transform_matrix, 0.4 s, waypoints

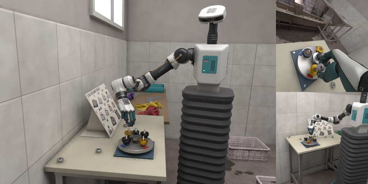R 434 -387 979, 0 0 -100, 63 77 0, 23, tips 15 28 124, 24 66 125, 6 66 125, -10 43 56, -22 42 51. Base. Camera 1445 43 1379, -92 -35 -20, -36 93 2
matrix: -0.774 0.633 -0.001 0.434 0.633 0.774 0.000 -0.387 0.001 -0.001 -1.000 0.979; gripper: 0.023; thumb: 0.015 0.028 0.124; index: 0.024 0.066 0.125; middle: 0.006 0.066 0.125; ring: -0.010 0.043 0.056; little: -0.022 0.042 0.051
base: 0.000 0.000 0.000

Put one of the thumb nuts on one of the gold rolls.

matrix: -0.774 0.633 -0.001 0.434 0.633 0.774 0.000 -0.387 0.001 -0.001 -1.000 0.969; gripper: 0.008; thumb: 0.016 0.037 0.122; index: 0.023 0.060 0.124; middle: 0.006 0.061 0.123; little: -0.021 0.041 0.052
